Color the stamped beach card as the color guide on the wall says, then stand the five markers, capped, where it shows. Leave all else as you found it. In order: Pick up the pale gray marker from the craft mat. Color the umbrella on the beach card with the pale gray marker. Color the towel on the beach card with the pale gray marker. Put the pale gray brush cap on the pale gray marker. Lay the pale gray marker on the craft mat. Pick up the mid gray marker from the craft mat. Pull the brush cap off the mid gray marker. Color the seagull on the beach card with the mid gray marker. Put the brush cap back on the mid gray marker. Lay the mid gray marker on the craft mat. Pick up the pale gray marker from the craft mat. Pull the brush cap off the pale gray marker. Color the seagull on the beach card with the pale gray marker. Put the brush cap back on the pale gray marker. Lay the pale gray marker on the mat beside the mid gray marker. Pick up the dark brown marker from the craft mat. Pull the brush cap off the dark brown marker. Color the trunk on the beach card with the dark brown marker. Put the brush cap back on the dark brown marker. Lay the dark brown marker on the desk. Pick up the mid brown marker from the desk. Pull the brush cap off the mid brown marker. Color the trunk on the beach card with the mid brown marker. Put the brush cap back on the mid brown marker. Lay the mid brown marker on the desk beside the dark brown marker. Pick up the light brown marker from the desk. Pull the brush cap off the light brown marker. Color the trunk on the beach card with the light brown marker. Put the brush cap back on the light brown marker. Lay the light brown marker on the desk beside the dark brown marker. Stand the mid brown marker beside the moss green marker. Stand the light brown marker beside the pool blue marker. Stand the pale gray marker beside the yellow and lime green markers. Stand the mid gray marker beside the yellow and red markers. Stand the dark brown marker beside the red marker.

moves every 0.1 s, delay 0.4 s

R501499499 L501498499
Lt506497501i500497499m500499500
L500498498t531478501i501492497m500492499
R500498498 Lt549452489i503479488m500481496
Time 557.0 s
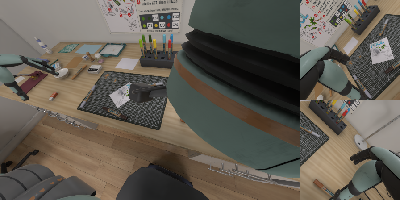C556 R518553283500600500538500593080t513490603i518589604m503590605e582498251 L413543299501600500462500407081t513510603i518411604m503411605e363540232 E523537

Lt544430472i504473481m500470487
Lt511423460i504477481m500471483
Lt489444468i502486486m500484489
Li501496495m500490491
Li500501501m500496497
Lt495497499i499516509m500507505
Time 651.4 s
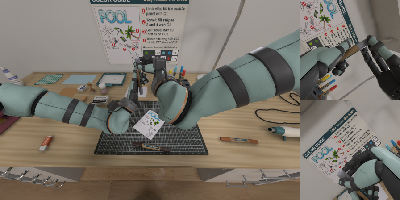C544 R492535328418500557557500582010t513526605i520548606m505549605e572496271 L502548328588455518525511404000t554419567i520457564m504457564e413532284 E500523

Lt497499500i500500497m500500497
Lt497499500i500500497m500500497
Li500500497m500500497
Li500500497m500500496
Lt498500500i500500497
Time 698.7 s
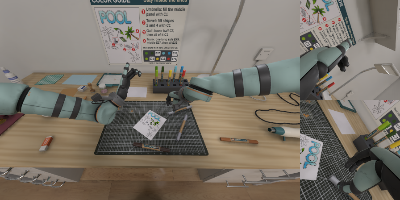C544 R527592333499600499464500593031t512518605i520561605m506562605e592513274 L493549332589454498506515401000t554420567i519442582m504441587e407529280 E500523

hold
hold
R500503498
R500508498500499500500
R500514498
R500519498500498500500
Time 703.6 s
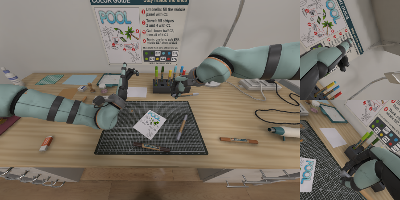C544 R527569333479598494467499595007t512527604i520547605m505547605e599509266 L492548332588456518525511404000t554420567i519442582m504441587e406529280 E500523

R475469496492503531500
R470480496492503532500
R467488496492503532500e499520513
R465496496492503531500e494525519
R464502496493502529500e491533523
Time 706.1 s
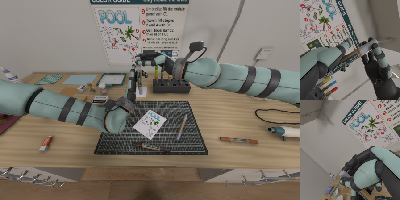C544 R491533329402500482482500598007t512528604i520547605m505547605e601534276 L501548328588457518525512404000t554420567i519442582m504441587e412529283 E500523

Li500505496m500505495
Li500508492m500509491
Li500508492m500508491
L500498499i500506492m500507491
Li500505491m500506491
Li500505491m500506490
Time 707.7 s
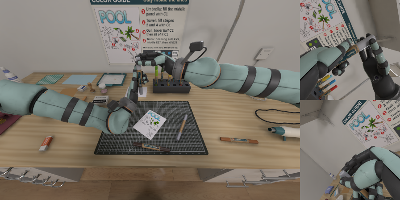C544 R491533329402500482482500598007t512527604i520547605m505547605e601534276 L503548328588457517525512404000t554420567i519456567m504458562e414530284 E500523

Rt503514495i498492497 Li501500493m500499494
Li501500494m500498494
Li501499494m500498494
Li500499494m500498494
Lm500498494
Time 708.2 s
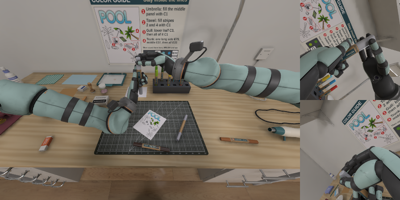C544 R491533329402500482482500598007t512528604i520547605m505547605e601534276 L503548328588457517525513404000t554419566i519459558m504459555e414530284 E500523

Li500498495m500497494
Li500498495m500497495
Li500498495
Li500498495
Rt503517495i499495498
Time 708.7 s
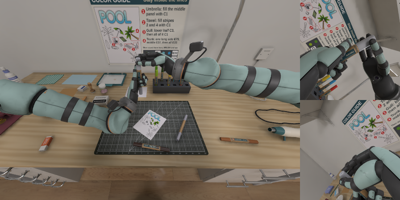C544 R491533329402500482482500598007t512526604i520546605m505547605e601534276 L503548328589457517525512404000t554419566i519459552m504461549e414530284 E500523

hold
Rt502513497i499496499m500495498
Rt501504499i500499499m500498499
Rt500500499i500501500m500501500
Rt500499499i500502500m500502500
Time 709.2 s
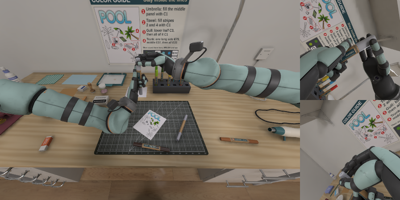C544 R491533329402500482482500598007t512525605i520545605m505546604e601534276 L503548328589457517525512404000t554419566i519460550m504462545e414529284 E500523

Rt501500499i500503500m500503500
Rt501500500i500503500m500503500
Rt501498499i500508500m500508500
Rt502493500i500513501m500512501
Rm500511501
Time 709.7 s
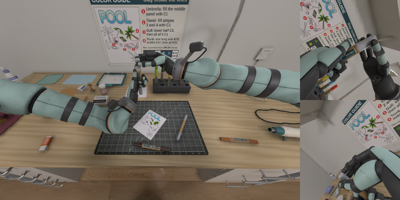C544 R491533329402500482482500598012t511522605i520546604m505546604e601534276 L503548328589457517525512404000t554419566i519460549m504462545e414529284 E500523

Rt502495500
Rt501499500i500503500m500503500
Rt500503500 Li500498497m500497498
hold
hold
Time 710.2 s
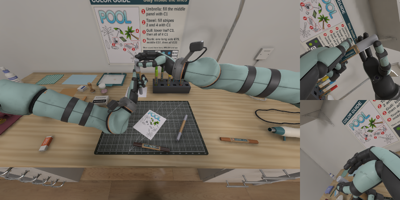C544 R491533329402500482482499598031t512515605i520558605m505558605e601534276 L503548328589457517525512404000t554420566i519461549m504462545e414530284 E500523

R499499497500502501500t500503500 Li500498498m500498499
R499500496500506501500 Lm500497499
R498500493500512501500t500503500
R498500491501517502500
R499502491501519503500 Li501497498m500496499
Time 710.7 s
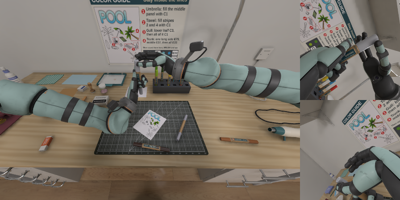C544 R491533329402500482482500598033t513515605i520561605m505561605e601534276 L503548328588457517525512404000t554419566i519461548m504462544e414530284 E500523

R499503492500518502500t499500500
R500502494500513501500t500499500
R499501495500508501500
R499500497500504501500
hold
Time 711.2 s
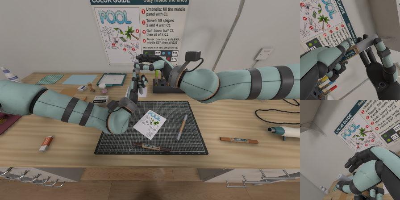C544 R491534327400496506506498600030t513518605i520561605m505561605e598520274 L503548328588457517525513404000t554419566i519461548m504463544e414530284 E500523

hold
Rt500504500i500498500m500497500
Rt500506500i500496500m500495500
Rm500495500
Rt500505500i500496500m500495500
Rt500505500i500496500m500495500
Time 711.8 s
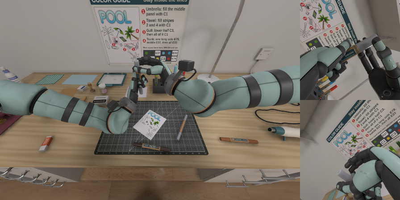C544 R491535325402494520520499598031t513517605i520561605m505561605e595517275 L503548328588457517525512404000t554419566i520461548m504462544e414530284 E500523

Ri500496500m500495500
Rt500505500i500496500m500495500
Rt500505500i500496500m500495500
Rt499500500i500496500m500495500
Ri500495500m500500499 Li500498498m500497499
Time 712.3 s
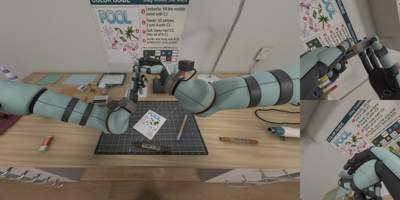C544 R491535326402494520520499598017t513525605i520555605m505554605e595517275 L503548328588457517525512404000t554419566i520461548m504462544e414530284 E500523

Rt500500499i500495500m500500499
Ri500495500
Ri500495500
Rt500508498i500498499m500497499
Rt502520493i498493496m499492496
